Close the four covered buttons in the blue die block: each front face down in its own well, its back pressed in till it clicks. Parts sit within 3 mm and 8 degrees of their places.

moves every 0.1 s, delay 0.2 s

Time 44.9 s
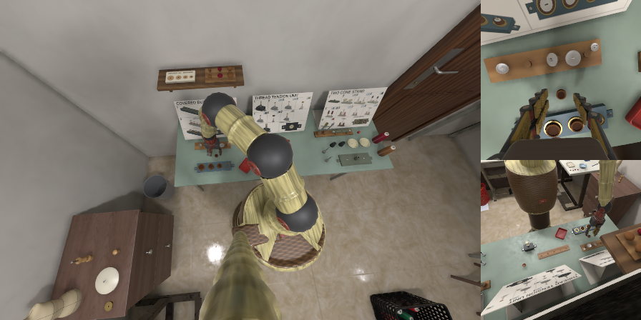C569 R462766368500600500600500491056e490601333

R501505498500500500488
R502511497
R502513497
R501509499
R501505499501500501460
R501502499501500501460
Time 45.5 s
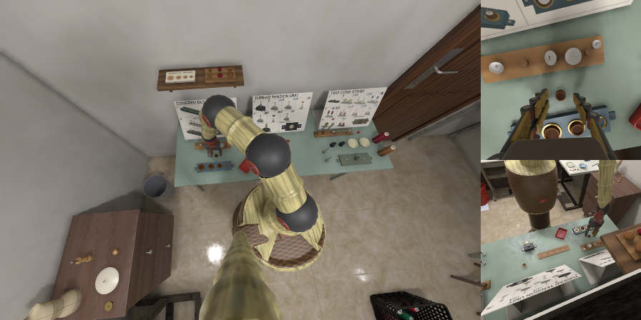C569 R462771368501600499600499491049e489606333

R501499499500500500462
R501498499500500500500
hold
hold
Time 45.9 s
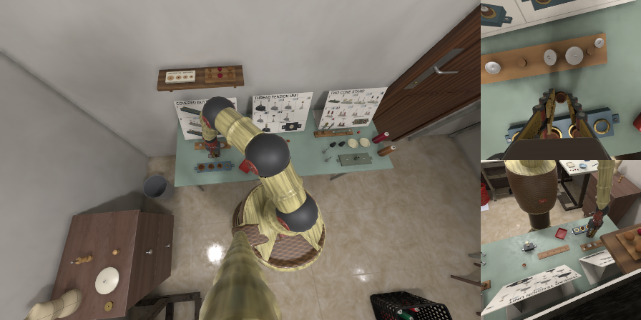C569 R462772368500600500600500491025e489607334

R502492498500494500500
R504484497500488500500
R506479495500484500500
R508479493500483500500
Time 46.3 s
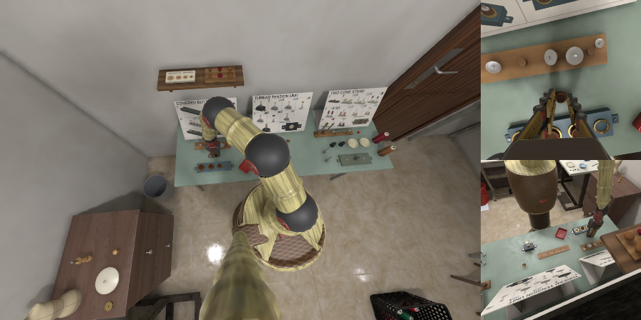C569 R462770367500600500600500497024e490604333

R510481491500483500500
R512483490500483500500
R514487487499482500500
R515491486499482500500
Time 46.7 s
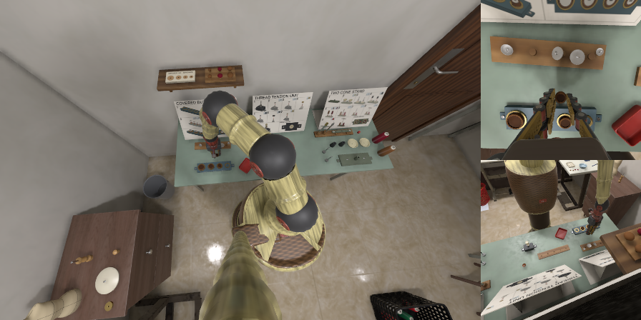C569 R465763364500600501598500521024e492596331

R517494485500482499500
R517496485500483499500
R517498484500483500500
R517498484500483500500
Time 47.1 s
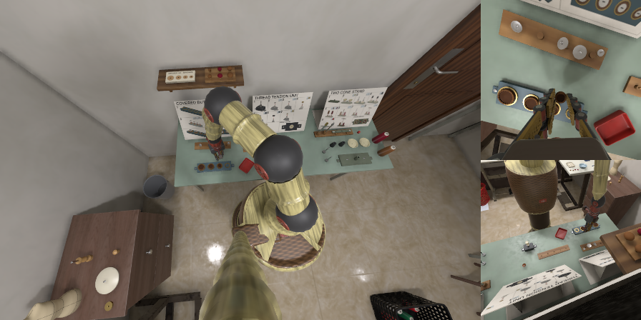C569 R471760359500600500589500546024e495591329

R517499484500482500500
R516500485500482500500
R516505485500485500500
R515509487500489500500
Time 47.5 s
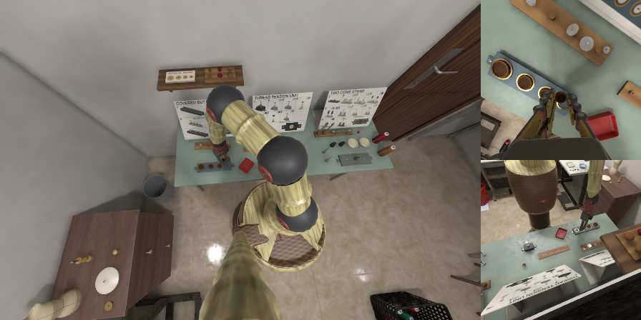C569 R478760352500600500574500567024e497590328

R511511490500494500500
R506510495
R503506497
hold
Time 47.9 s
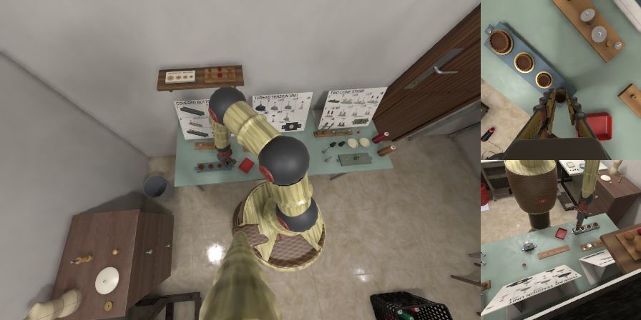C569 R483764348500600500564500577024e497593329

hold
hold
hold
hold
hold
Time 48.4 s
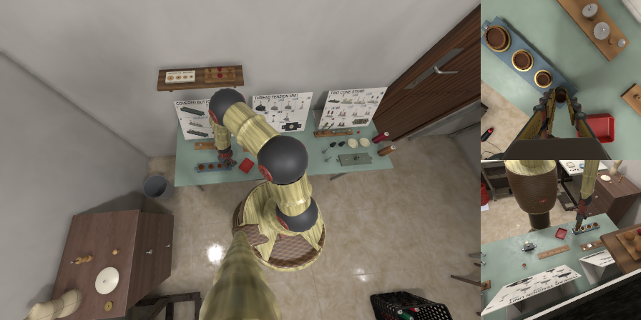C569 R483765348500600500564500577024e497593329

R501502500
R502505500
R502506500
R501504500500500500512
R501502499
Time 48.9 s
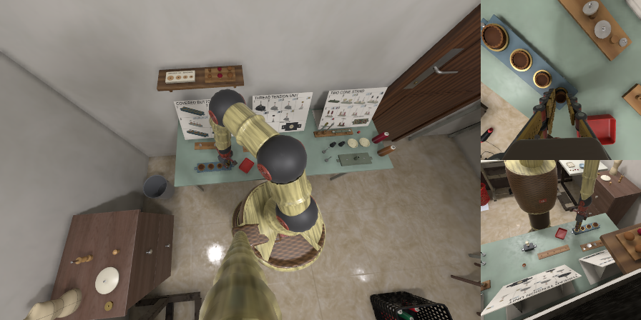C569 R483767348500600500564500577024e497595330

R501501499
hold
hold
hold
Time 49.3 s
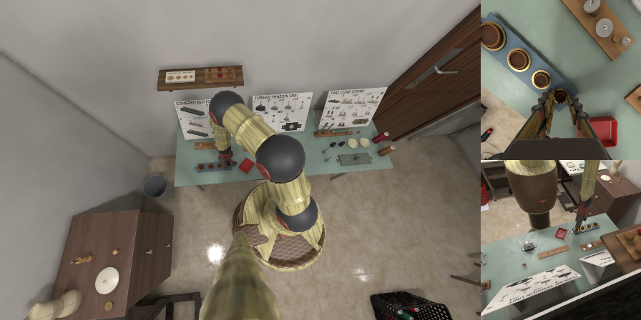C569 R484769348500600500564500577036e496597330

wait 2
R499490503500495500500
R498483508500489500494
R495481516500485500500
R494485522500483500500
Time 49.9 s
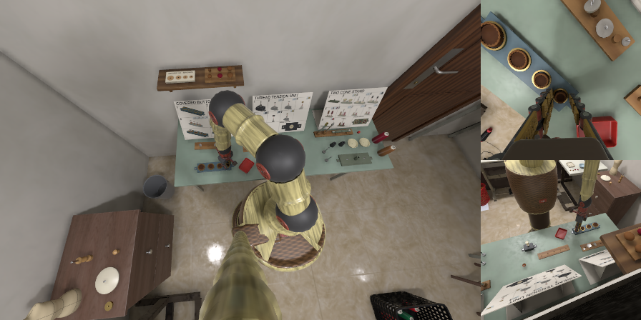C569 R483766349500600500560500580036e497594330

R491490529500482500500
R491496529500482500500
R491498530501482500500
R491498529501481500500
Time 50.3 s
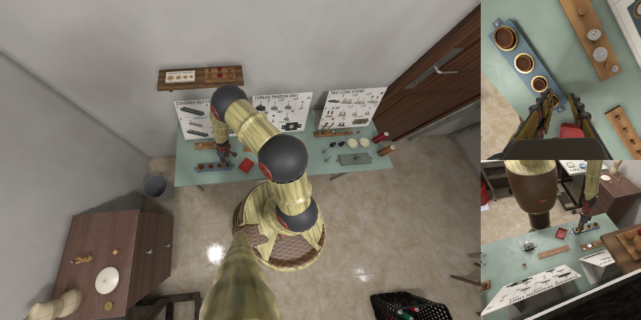C569 R480762359500600499539501592030e498593333

R491498529501481501500
R491498529500482501500
R491498530500482500500
R491498530501482500500
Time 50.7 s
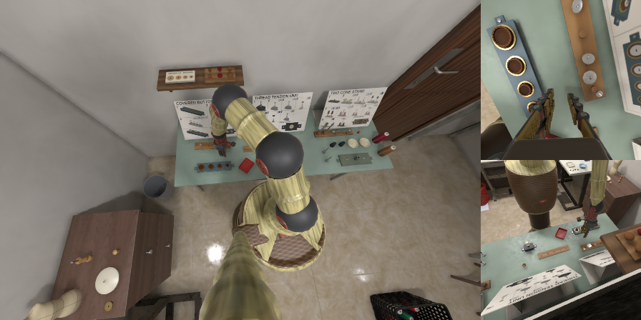C569 R476762371500600500512500599030e499597337

R491499529501482500500
R492500527501483500500
R494504520501486500500
R497507511501490501500
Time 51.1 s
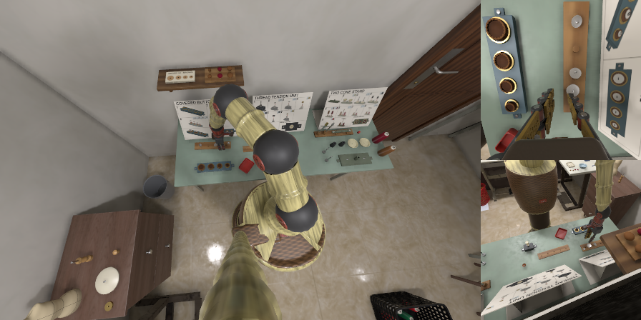C569 R471762384501600499486501599030e499602341

R500505503500495501500
hold
hold
hold
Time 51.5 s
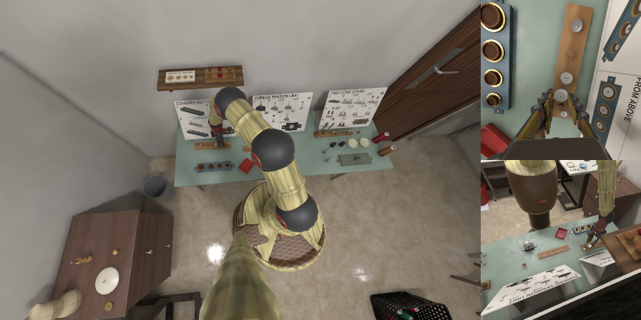C569 R470765388500600499474501597030e499605342

hold
R500504500500502500484
R500510500500504500500
R501513499
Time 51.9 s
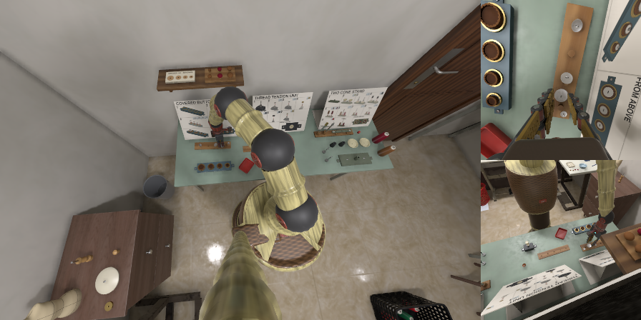C569 R470765388500600500474500597030e498606342

R501510499501502500500
R501505499501501500473
hold
hold
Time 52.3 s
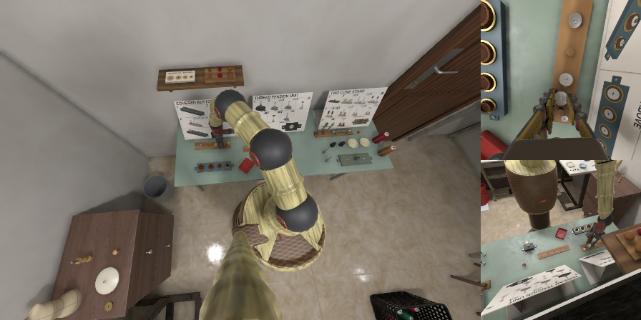C569 R470770388500600500478500598017e498610343

hold
R501499499
hold
R501497499
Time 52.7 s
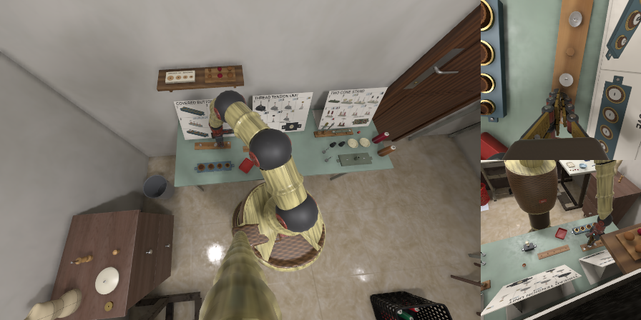C569 R470771388500600500478500598002e498610343

R499489497
R496480493500501500500
R488476483500502500500
R479478471500503500500
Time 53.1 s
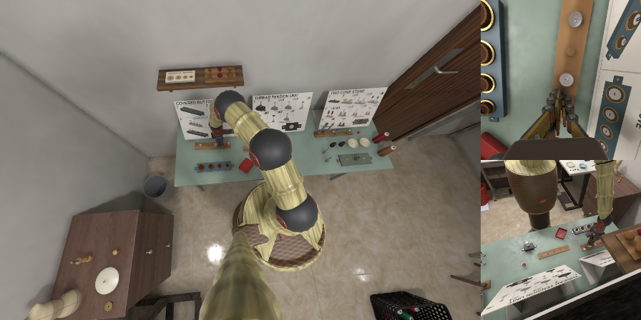C569 R469768387500600500478500598001e497606341

R471486461500503500500
R467494456499503500500
R466499455499503500500
R466499455499503501500
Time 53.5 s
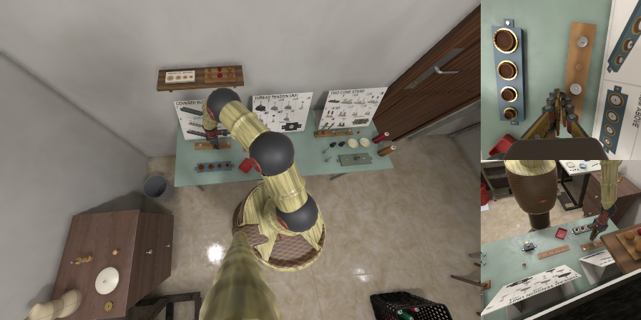C569 R459761375500600501482499598001e489600333

R466499455499503501500
R467498455499503501500
R470498459500503500500
R475499465500503500500
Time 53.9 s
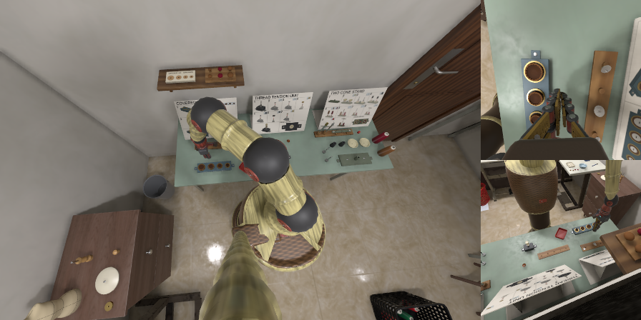C569 R445762357501600500487500599001e479599321

R483503476499502501500
R491506487
R498504495499501501500
hold
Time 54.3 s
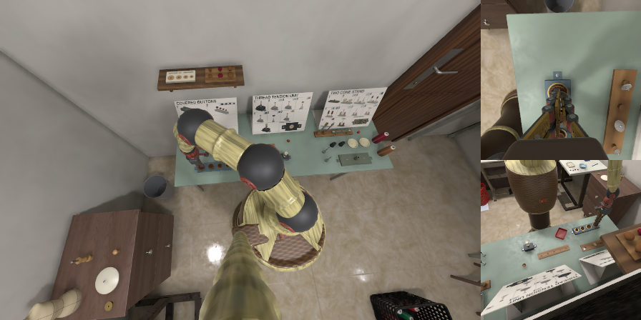C569 R436763345501600500490500600001e474600316

hold
R501498499
hold
hold
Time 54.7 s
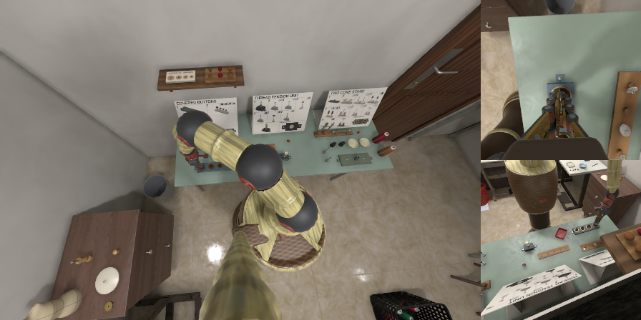C569 R435764344500600500491500600001e474600315

hold
R501502499
R501506499
R502508499
